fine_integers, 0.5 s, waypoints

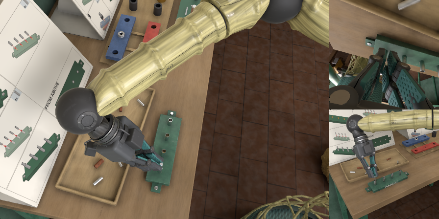R 662 181 64, -58 -20 -79, 33 -95 0, 7. Camera 555 418 755, 19 -47 -86, -86 -50 9
66218,18097,6424,28367,4760,-9708,666

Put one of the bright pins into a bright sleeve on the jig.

66239,18181,5645,28366,4763,-9694,0
